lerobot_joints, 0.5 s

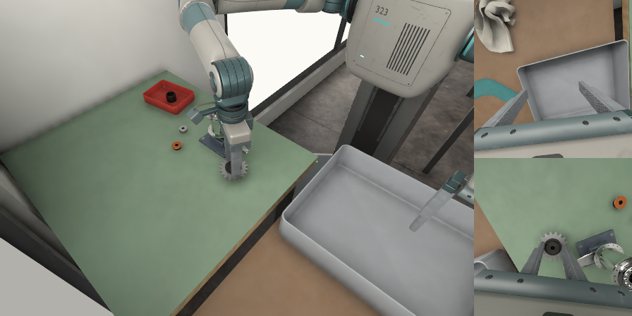R joints 96 26 -99 96 -86 83 -86, 622 -100 900, 0 0 -100, -42 -91 0, 42. L joints 106 61 -92 110 -78 98 -130, 542 365 1021, 0 0 -100, 0 -100 0, 128. Torso joints 646. Base. Camera 927 256 1459, -44 -49 -75, -74 67 -1
{"right_j1.pos": 95.9, "right_j2.pos": 26.5, "right_j3.pos": -98.8, "right_j4.pos": 96.2, "right_j5.pos": -85.7, "right_j6.pos": 83.3, "right_j7.pos": -85.8, "right_grip.pos": 33, "left_j1.pos": 106.1, "left_j2.pos": 60.8, "left_j3.pos": -92.0, "left_j4.pos": 110.0, "left_j5.pos": -78.5, "left_j6.pos": 98.5, "left_j7.pos": -130.1, "left_grip.pos": 100, "t1.pos": 646.2, "forward.pos": 0.0, "left.pos": 0.0, "turn_left.pos": 0.0}

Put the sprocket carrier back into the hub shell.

{"right_j1.pos": 95.8, "right_j2.pos": 26.5, "right_j3.pos": -98.8, "right_j4.pos": 96.1, "right_j5.pos": -85.8, "right_j6.pos": 83.3, "right_j7.pos": -85.8, "right_grip.pos": 18, "left_j1.pos": 106.1, "left_j2.pos": 60.8, "left_j3.pos": -92.0, "left_j4.pos": 109.9, "left_j5.pos": -78.5, "left_j6.pos": 98.5, "left_j7.pos": -130.1, "left_grip.pos": 100, "t1.pos": 646.1, "forward.pos": 0.0, "left.pos": 0.1, "turn_left.pos": 0.0}
